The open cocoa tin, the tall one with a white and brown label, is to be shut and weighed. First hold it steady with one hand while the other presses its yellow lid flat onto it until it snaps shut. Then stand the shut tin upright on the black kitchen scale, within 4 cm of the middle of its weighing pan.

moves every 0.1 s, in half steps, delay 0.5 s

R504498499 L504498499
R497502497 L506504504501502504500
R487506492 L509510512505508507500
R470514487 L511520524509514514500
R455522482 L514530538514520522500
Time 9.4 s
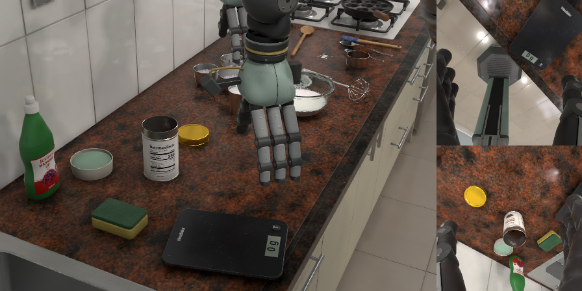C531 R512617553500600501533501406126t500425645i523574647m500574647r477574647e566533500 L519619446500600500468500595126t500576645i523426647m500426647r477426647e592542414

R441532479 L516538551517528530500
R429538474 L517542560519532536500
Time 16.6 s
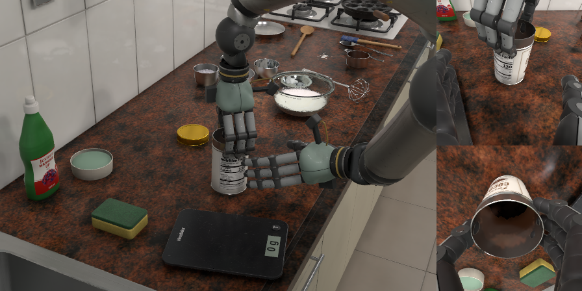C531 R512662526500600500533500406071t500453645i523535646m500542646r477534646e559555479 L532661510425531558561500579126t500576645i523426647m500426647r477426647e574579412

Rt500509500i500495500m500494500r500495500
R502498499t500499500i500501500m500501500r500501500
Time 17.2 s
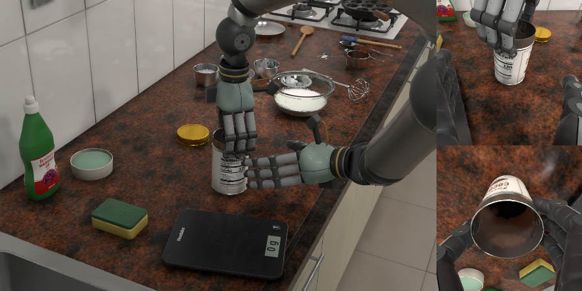C531 R512662526500600500533500406073t500452645i523535647m500542647r477535647e559555479 L532661510425531558561500579126t500576645i523426647m500426647r477426647e574579412

R504492499t500494500i500509500m500507500r500509500
R503476501t500489500i500516500m500509500r500517500
R500460506t500488500i500517500m500510500r500517500e507476512
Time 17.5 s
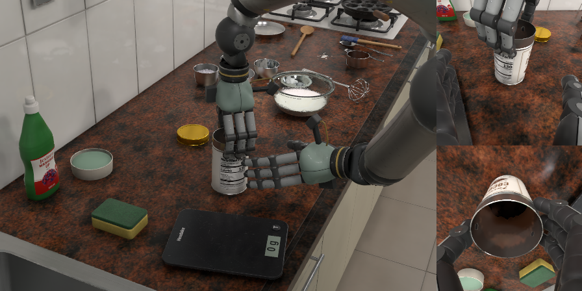C531 R512662526500600500533500406075t500450645i523536647m500543646r477536647e559555479 L532661510425531558561500579126t500576645i523426647m500426647r477426647e574579412

R494440524t500488500i500515500m500511500r500515500
R485430546t500490500i500512500m500511500r500512500
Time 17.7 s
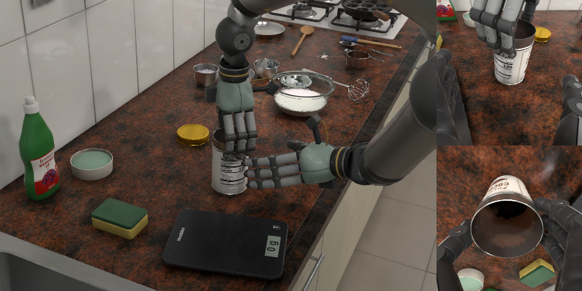C531 R512662526500600500533500406076t500450645i523537647m500544647r477537647e559555479 L532661510425531558561500579126t500576645i523426647m500426647r477426647e574579412

R473448578t500491501i500511500m500512500r500511500
R463472603t500489500i500511500m500511500r500511500
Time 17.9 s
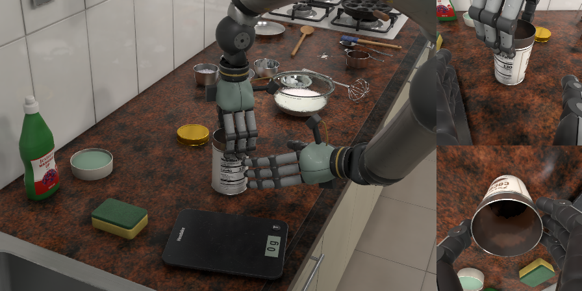C531 R512661526500600500533500406082t500448645i523542647m500548647r477541647e559555479 L532661510425531558561500579126t500576645i523426647m500426647r477426647e574579412

R458496615i500511500m500511500r500511500
R459514617i500508500r500508500
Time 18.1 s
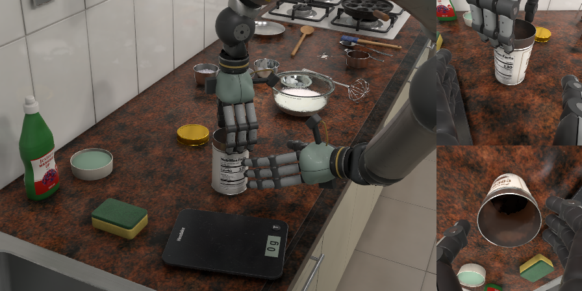C531 R511656527500600500533500406096t500440645i523553647m500554647r477553647e560552480 L532661510425531558561500579126t500576645i523426647m500426647r477426647e574579412

R463540605
R468556594
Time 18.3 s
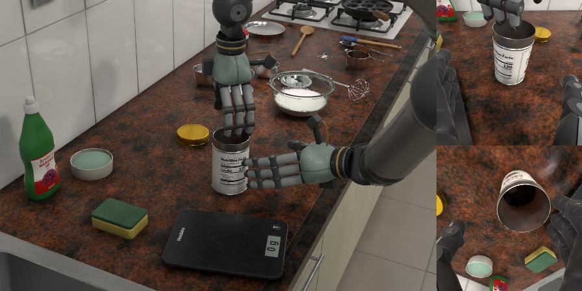C531 R509649534500600500533500406109t500434645i523560647m500561647r477560647e560548484 L532661510425531558561500579126t500576645i523426647m500426647r477426647e574579412

R472562582t500499500
R476558568
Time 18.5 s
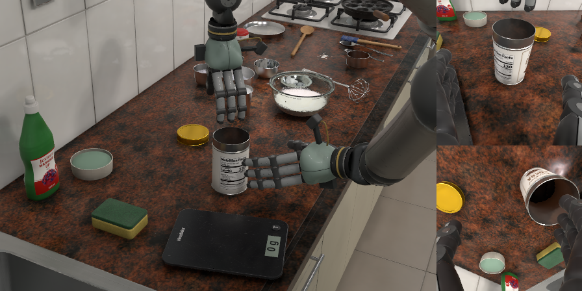C531 R503647549500600500533500406126t500427645i523569647m500570647r477569647e553548499 L532661510425531558561500579126t500576645i523426647m500426647r477426647e574579412

R483546548
R492530531
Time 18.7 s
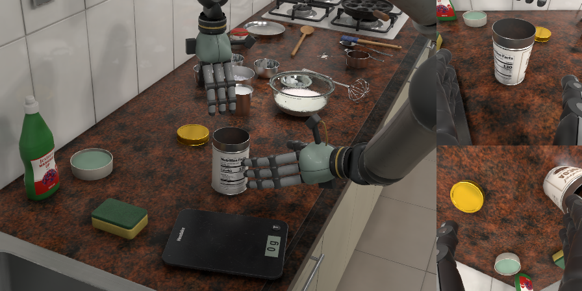C531 R499650559500600500533500406126t500425645i523573647m500574647r477573647e550550505 L532661510425531558561500579126t500576645i523426647m500426647r477426647e574579412

R498512511
hold
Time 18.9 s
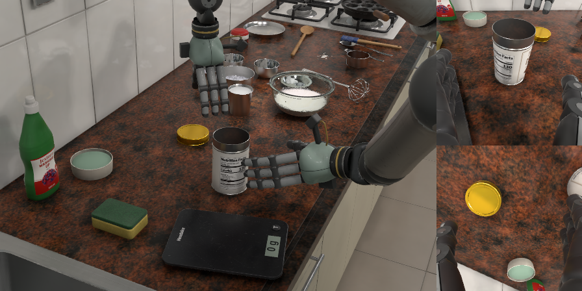C531 R495658571501600500533499406126t500425645i523574647m500574647r477574647e543558520 L532661510425531558561500579126t500576645i523426647m500426647r477426647e574579412

hold
hold
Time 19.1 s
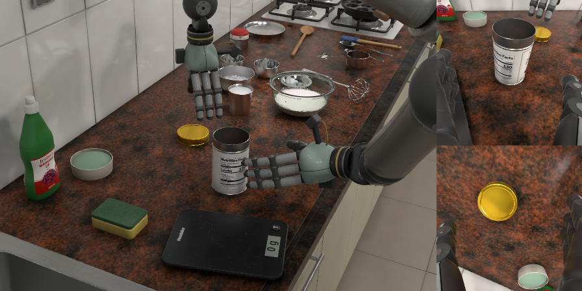C531 R493663576501600500533500406126t500424645i523574647m500574647r477574647e542561523 L532661510425531558561500579126t500576645i523426647m500426647r477426647e574579412

R498524501t500502500i500499500m500498500r500499500 L482514515t500498500i500502500m500502500r500502500e494532502
R492552501t500506500i500495500m500495500r500495500 L463532533t500495500i500505500m500505500r500505500e490562508
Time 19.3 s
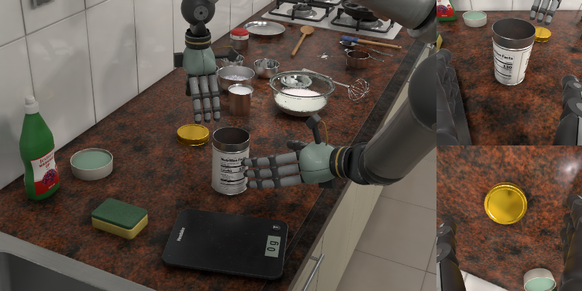C531 R492666579500600500533500406126t500424645i523574647m500574647r477574647e540564527 L532661510425531558561500579126t500576645i523426647m500426647r477426647e574579412

R487568500t500509500i500492500m500492500r500492500 L445546543t500492500i500508500m500508500r500508500e492580518
R490568502t500510499i500490499m500490499r500490499 L440548547502502499500t500490500i500510500m500510500r500510500e495584521
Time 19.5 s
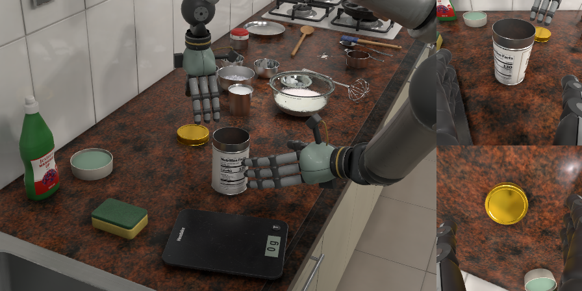C531 R492666579500600500533500406126t500424645i523574647m500574647r477574647e540564528 L532661510425531558561500579126t500576645i523426647m500426647r477426647e574579412

R498554501t500510499i500490499m500490499r500490499 L442544546t500490500i500511500m500511500r500511500e496578529
R501534497t500508500i500490500m500490500r500490500 L447532542501500502500t500491500i500511500m500511500r500511500e504560535
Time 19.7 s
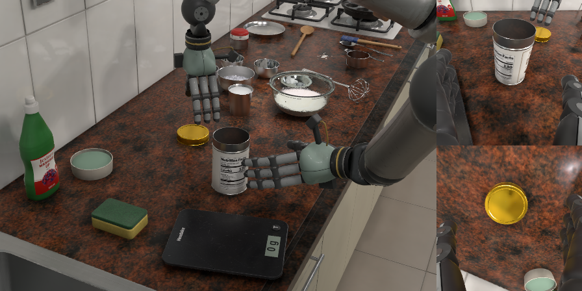C531 R491668579500600500533500406126t500425645i523573647m500573647r477573647e540566528 L531662511425531558561500579126t500575645i523426647m500426647r477426647e574581412

R503516497t500507500i500490500m500490500r500490500 L465516532t500493500i500511500m500511500r500511500e504548524
R506506498t500506500i500489500m500489500r500489500 L478506521t500494500i500511500m500511500r500511500e503544509
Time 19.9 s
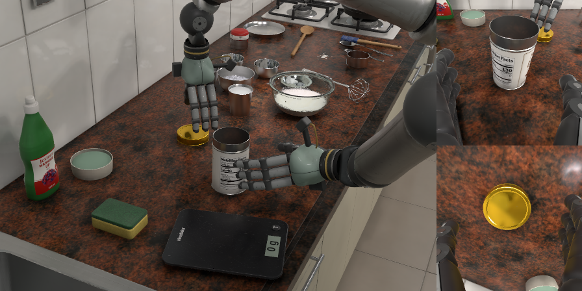C531 R490674579500600500533500406124t500428645i523570647m500570647r477570647e539568529 L527666514425531558561500579125t500572645i523430647m500430647r477430647e573585413

Rt500506500i500489500m500488500r500489500 L489498506t500494500i500511500m500511500r500511500e502524499
Rt500507500i500489500m500488500r500489500 L497498499t500493500i500511500m500511500r500511500
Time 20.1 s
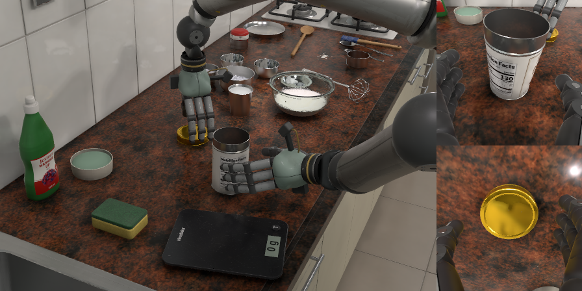C531 R489683579500600500533500406108t500436645i523562647m500561647r477562647e537575531 L518673521425531559561499579109t500565645i523438647m500438647r477438647e573598417

R501498497t500508500i500489500m500488500r500489500 Lt500492499i500511500m500511500r500511500
R502498499t500504500i500488500m500499500r500488500 Lt500491499i500511500m500511500r500511500
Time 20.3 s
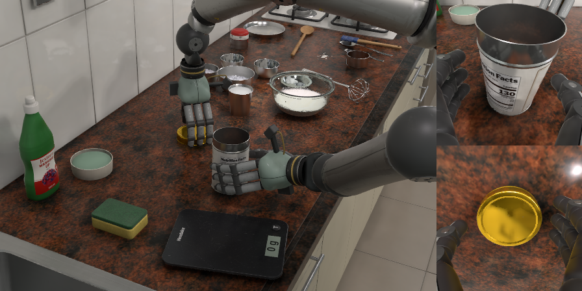C531 R489685579500600500533500406099t500440645i523556647m500556647r477556647e537577531 L513675525425531558561500579098t500560646i523445647m500445647r477445647e573603420

Rt500499500i500498500r500498500 Lt500490500i500505500m500505500r500505500
Rt500513501i500497500m500492500r500497500 Lt500501500i500500499m500500499r500500499
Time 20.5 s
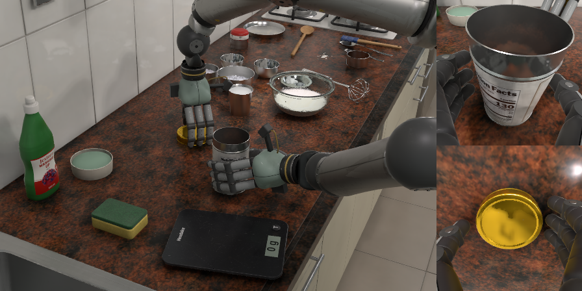C531 R489685579500600500533500406088t500443645i523549647m500549647r477549647e536577531 L511675526425531558561500579088t500557646i523451647m500451647r477451647e573606420

Rt500528499i500492499m500485499r500491499 Lt500488500i500505499m500506499r500506499
Rt500538495i500485498m500480498r500485498 Lt500474497i500513498m500513498r500513498
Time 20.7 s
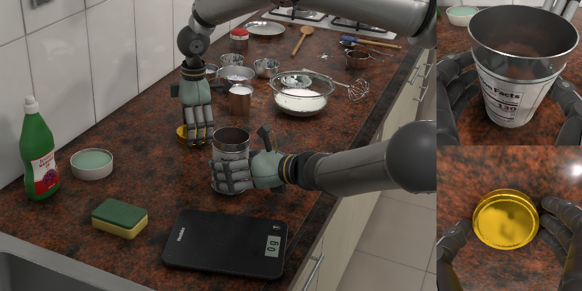C531 R489685579500600500533500406082t500445645i523543647m500545647r477543647e537577531 L511675526425531558561500579078t500554646i523458647m500458647r477458647e573606419

R503496497t500535495i500485497m500479497r500484497 Lt500464494i500518497m500519497r500518497
R504482494t500538493i500481496m500474496r500479496 Lr500518497
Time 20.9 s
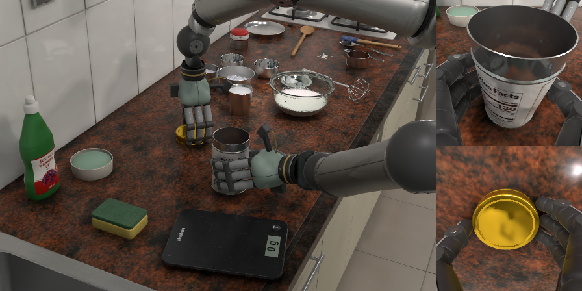C531 R489685579500600500533500406083t500445645i523538647m500545647r477539647e536577531 L511675526425531558561500579073t500551645i523462647m500461647r477461647e573606420

R505464492500504500500 Lt500463493i500520497m500522497r500521497
R509442484500516500500 Lt500464493m500522496
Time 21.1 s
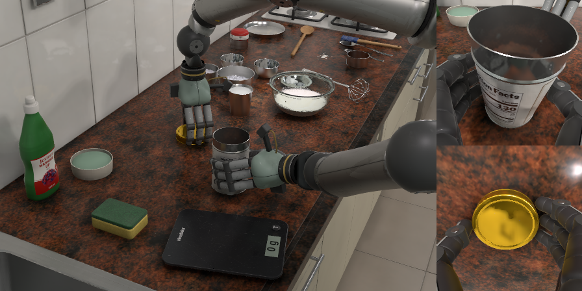C531 R489685579500600500533500406081t500446645i523539647m500545647r477540647e537577531 L511675526425531558561500579074t500552645i523461647m500460647r477460647e573606420

R512424474500528500500 Lr500521496
R514414463500538500500
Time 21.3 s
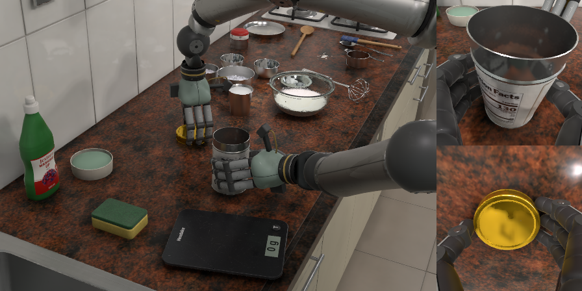C531 R489685579500600500533500406079t500449645i523538647m500545647r477540647e537577531 L511675526425531558561500579071t500549645i523462646m500461646r477461646e573606420

R517414453500544500500
R519416446500548500500
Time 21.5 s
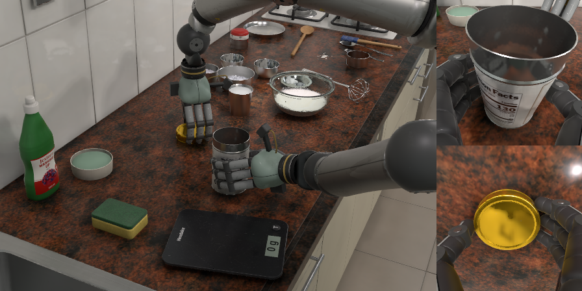C531 R489683579500600500533500406079t500449645i523538647m500545647r477540647e537576531 L511675526425531558561500579070t500549645i523462646m500461646r477461646e573606420

R523420441499548498500
R526428435499548498500e542434464
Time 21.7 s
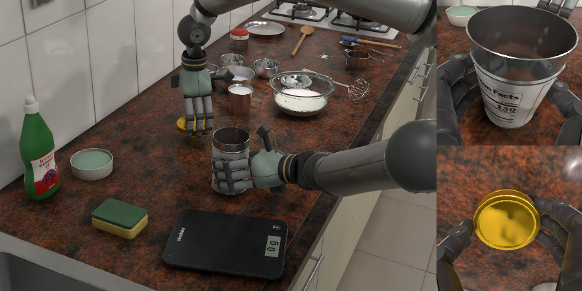C531 R490676577500600500525500403078t500449645i523538646m500545647r477540647e538572529 L511675526425531558561500579070t500549645i523463647m500462646r477462646e573606420

R525434427499548498500
R528450420499546498500
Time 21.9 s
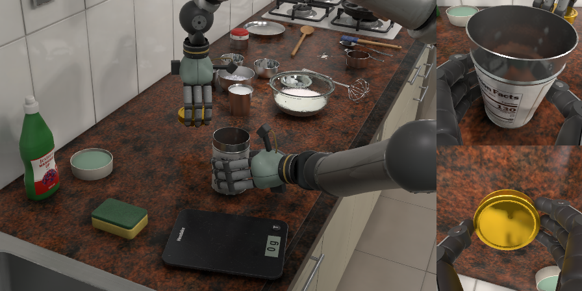C531 R491665571499600500505500400078t500449645i523538646m500545647r477540647e542560522 L511675526425531558561500579070t500549645i523463647m500462646r477462646e573606420

R530466413499546498500
R531488414500544500500
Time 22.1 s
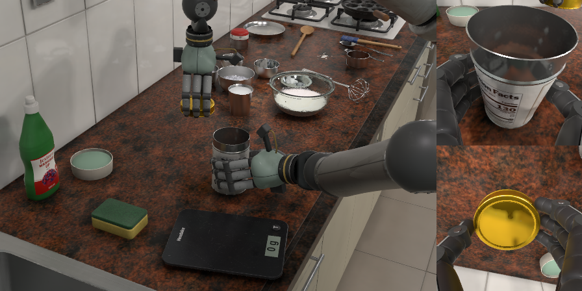C531 R493658567499600500492500400078t500449645i523538646m500545647r477540647e544556520 L511675526425531558561500579070t500549645i523463647m500462646r477462646e573606420

R527506422500540500500
R522514443499526498500
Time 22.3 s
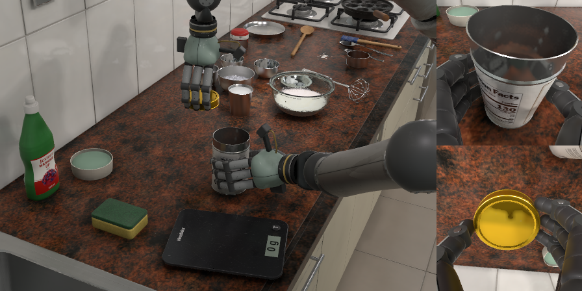C531 R495651559499600500473500404078t500449645i523538646m500545647r477540647e549548515 L511675526425531558561500579070t500549645i523463647m500462646r477462646e573606420

R515516465497514499500 L503498501
R507510485
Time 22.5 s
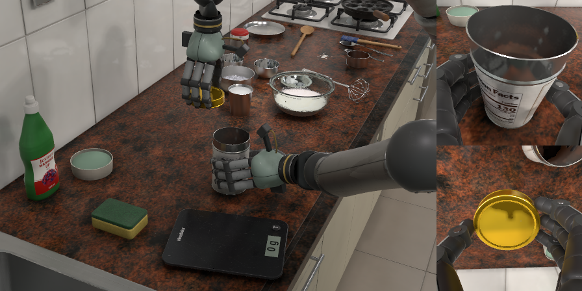C531 R499645548500600500453500412078t500449645i523538646m500545647r477540647e557540506 L511675526425531558561500579070t500549645i523463647m500462646r477462646e573606420

hold
hold
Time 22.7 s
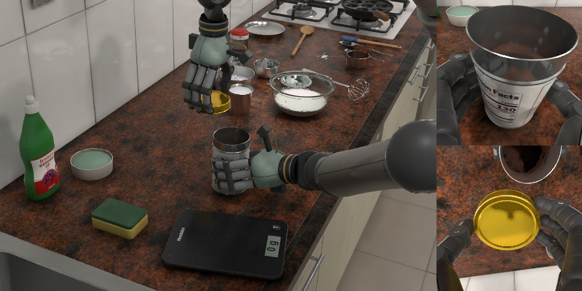C531 R502646541500600501442500418078t500449645i523538646m500545647r477540647e559539503 L511675526425531558561500579070t500549645i523463647m500462646r477462646e573606420

R503496497
R506498494499500498500
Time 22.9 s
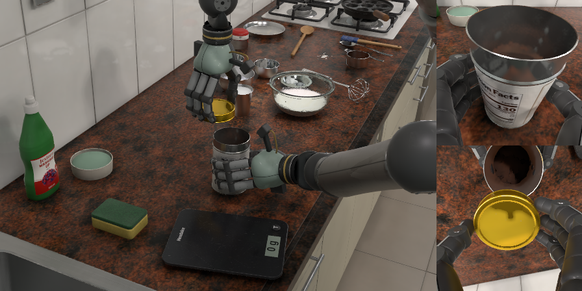C531 R503648535500600500435500424078t500449645i523538646m500545647r477540647e562538498 L511675526425531558561500579070t500549645i523463647m500462646r477462646e573606420

R519506476492500490500
R531518463482500481500
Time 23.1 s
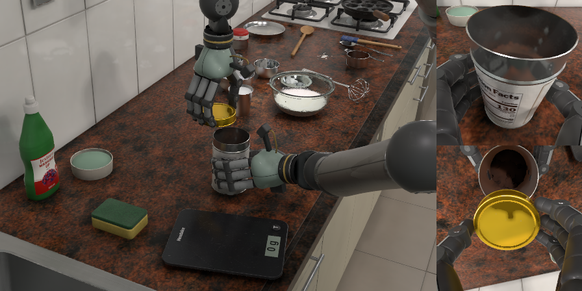C531 R504649535500600500435500424078t500449645i523538646m500545647r477540647e561538498 L511675527425531558561500579070t500549645i523463647m500462646r477462646e573606420

R527522469482500479500
R516522486486500484500
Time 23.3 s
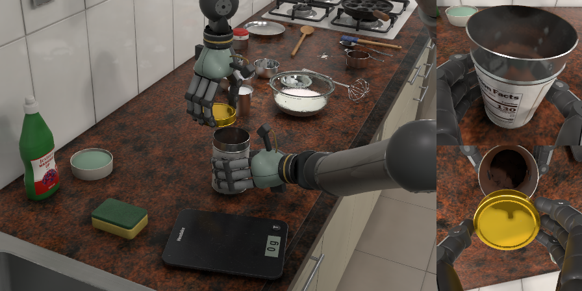C531 R504648535500600500435500424078t500449645i523538646m500545647r477540647e561538498 L511675526425531558561500579070t500549645i523463647m500462646r477462646e573606420

R512514491493500492500
R513504489
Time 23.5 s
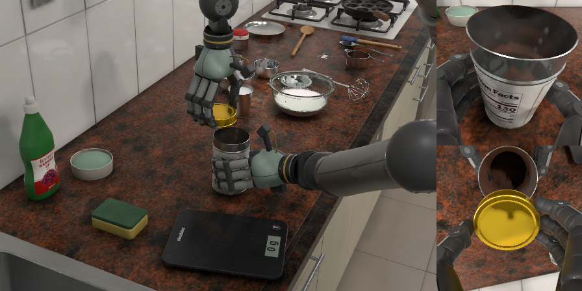C531 R504649534502600499435500424078t500449645i523538646m500545647r477540647e561538498 L511675526425531558561500579070t500549645i523463647m500462646r477462646e573606420

R515498488500504500500
R512496491502508499500
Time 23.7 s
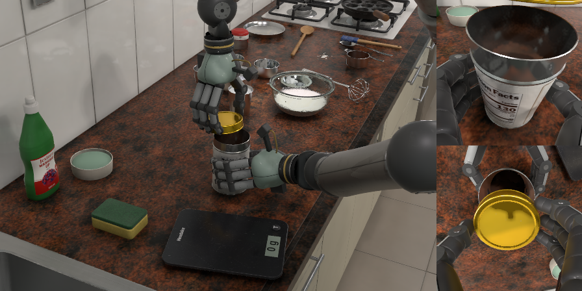C531 R508652529512599490435500424078t500449645i523538646m500545647r477540647e559539504 L511675526425531558561500579070t500549645i523463647m500462646r477462646e573606420

R510498492502510499500
R509500495505512502500 L502498499
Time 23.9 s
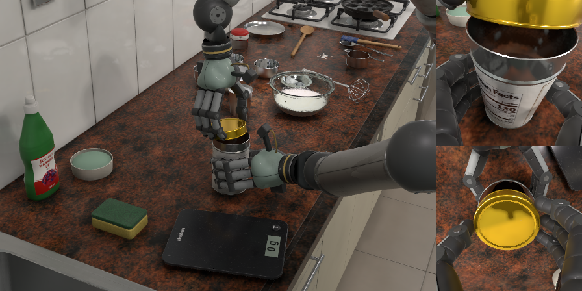C531 R509654528515598487435500424078t500449645i523538646m500545647r477540647e557540506 L511675526425531558561500579070t500549645i523463647m500462646r477462646e573606420

R507500495508514505500
R507502495509514507500
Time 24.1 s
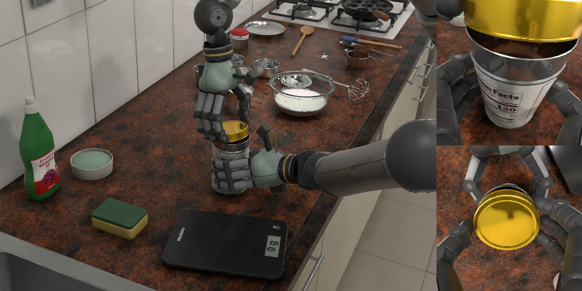C531 R510654527515598487434500425078t500449645i523538646m500545647r477540647e558540505 L511675526425531558561500579070t500549645i523463647m500462646r477462646e573606420

R507504495510514509500
R506504498513512512500
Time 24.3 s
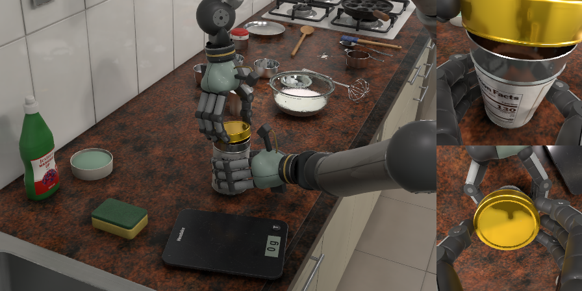C531 R511654526515598487432501427078t500449645i523538646m500545647r477540647e558539505 L511675526425531558561500579070t500549645i523463647m500462646r477462646e573606420

R506506498514510514500
R504506499511506513500
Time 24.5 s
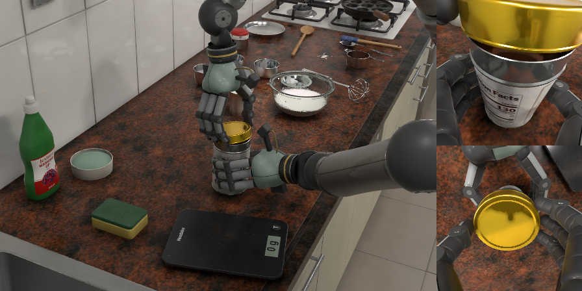C531 R511654526513599489428502430078t500449645i523538646m500545647r477540647e559539503 L511675526425531558561500579070t500549645i523463647m500462646r477462646e573605420

R502502499507502508500
hold
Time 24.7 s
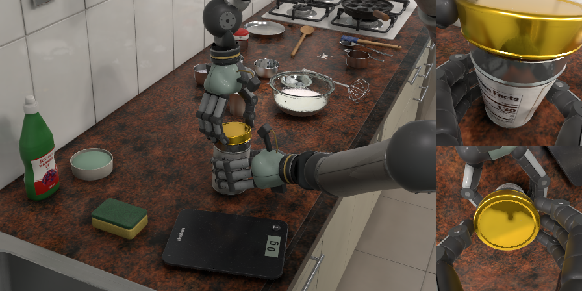C531 R512655526510599492425502434078t500449645i523538646m500545647r477540647e560538501 L511675526425530558561500579070t500549645i523463647m500462646r477462646e573605420

hold
hold
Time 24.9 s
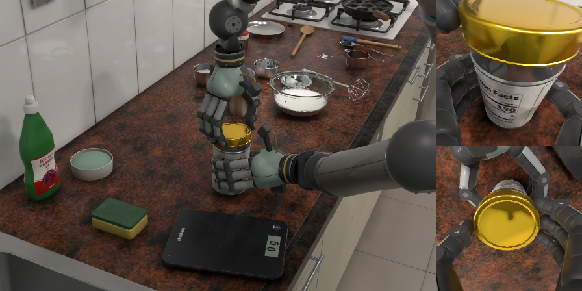C531 R512656526503600497421501438078t500449645i523538646m500545647r477540647e563538494 L511675526425531558561500579070t500549645i523463647m500462646r477462646e573606420

R502504499
R502512499
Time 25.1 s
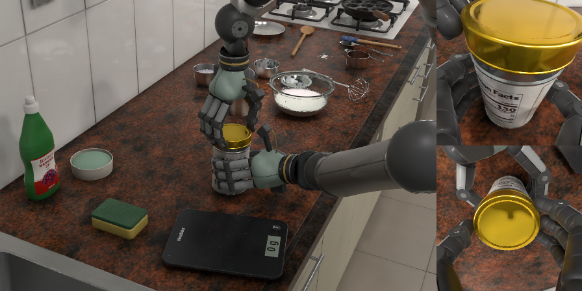C531 R512656526500600500421500439078t500449645i523537646m500545647r477540647e564539491 L511675526425531558561500579070t500549645i523463647m500462646r477462646e573606420

R502516499
R502516499
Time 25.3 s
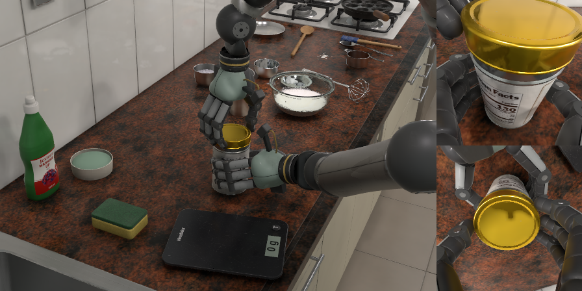C531 R512656526499600500421500439078t500449645i523537646m500545647r477540647e565539491 L511675526425531558561500579070t500549645i523463647m500462646r477462646e573606420

R502518499
Ri500483497m500477497r500481497
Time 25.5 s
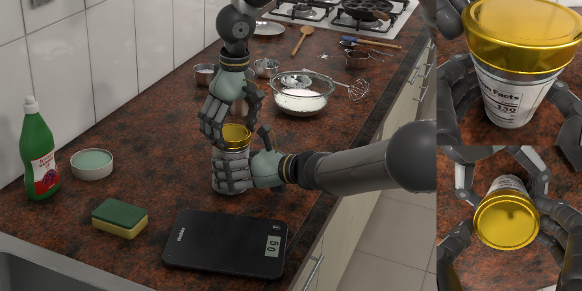C531 R511657526500600500421500439078t500449645i523537646m500545647r477540647e564539491 L511675526425531558561500579070t500549645i523463647m500462646r477462646e573606420

R503516501
R503514501
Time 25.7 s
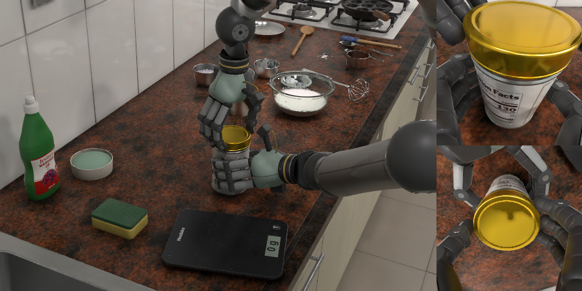C531 R511658526499600500421500439078t500448645i523537646m500544646r477539646e564540491 L511675526425531558561500579070t500549645i523463647m500462646r477462646e573606420

R503506501
R503498501
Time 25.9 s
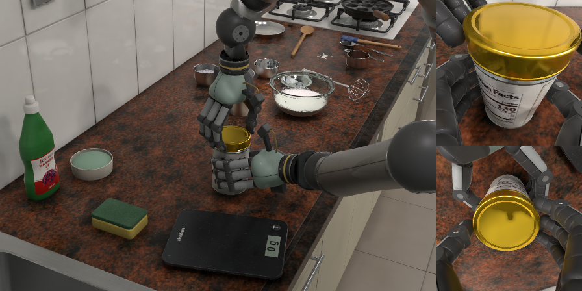C531 R511658526499600501421500439078t500448644i523537646m500544646r477539646e563540491 L511675526425531558561500579070t500549645i523463647m500462646r477462646e573606420

R503496501
R504494501
R504492499
hold
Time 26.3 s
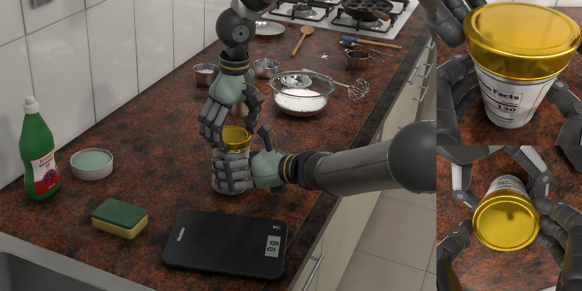C531 R511658526499600501421500439078t500448644i523537646m500544646r477539646e563540491 L511675526425531558561500579070t500549645i523463647m500462646r477462646e573606420

hold
hold
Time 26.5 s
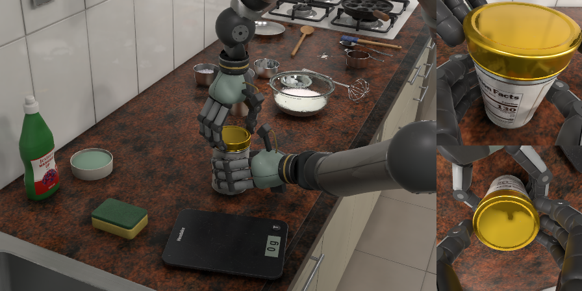C531 R511658526500600500421500439078t500448644i523537646m500544646r477539646e563540491 L511675526425531558561500579070t500549645i523463647m500462646r477462646e573606420

R502498499t500520499i500491499m500488499r500490499
Rt500501500i500499500m500500501r500499500
